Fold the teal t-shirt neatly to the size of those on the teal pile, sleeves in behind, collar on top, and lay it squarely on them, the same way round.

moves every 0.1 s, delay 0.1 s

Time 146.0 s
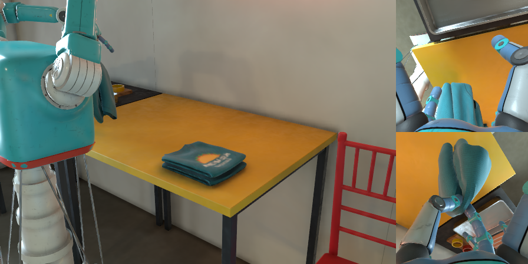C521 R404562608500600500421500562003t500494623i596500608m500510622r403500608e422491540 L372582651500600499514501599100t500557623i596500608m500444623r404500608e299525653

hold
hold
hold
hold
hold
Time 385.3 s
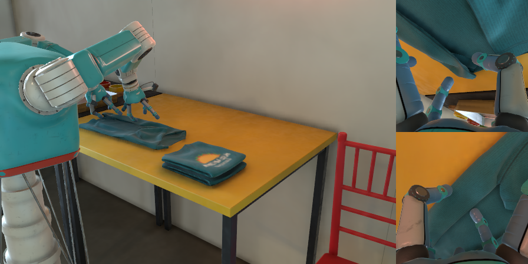C521 R442622622517596524444529423040t500473623i596500608m500526623r408500613e453538547 L404621633525591533446541427040t500527623i596500609m500473623r404500608e331555654

R500491499 L500492501
hold
hold
hold
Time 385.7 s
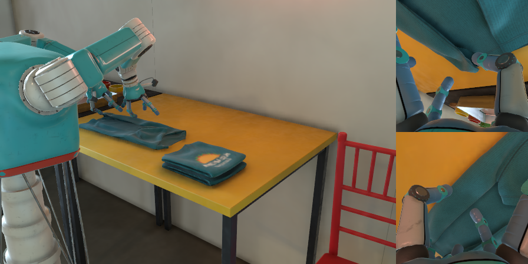C521 R442618622517596524444529423040t500473623i596500608m500526623r408500613e453536546 L404618634525591533446541426040t500527623i596500609m500473623r404500608e331554654

R505500502
R510501505
R513502506
R512502505
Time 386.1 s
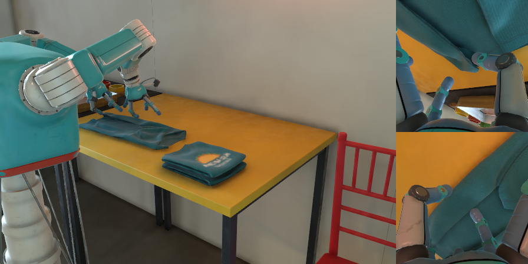C521 R445619623517596524444529423040t500473623i596500608m500526623r408500613e454539546 L404618634525591533446541427040t500527623i596500609m500473623r404500608e331554654

R507504503
R502506501
R500507500
R500507499
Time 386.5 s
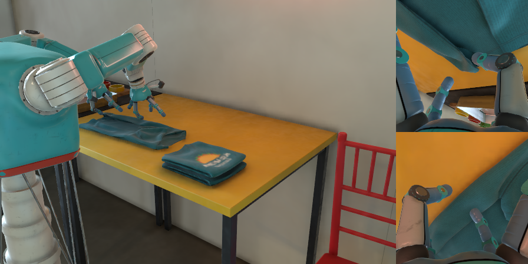C521 R448622625517596524444529423040t500473623i596500608m500526623r408500613e454542547 L404618634525591533446541427040t500527623i596500609m500473623r404500608e331554654

R499507499
R499507499
R499507500
R500507500
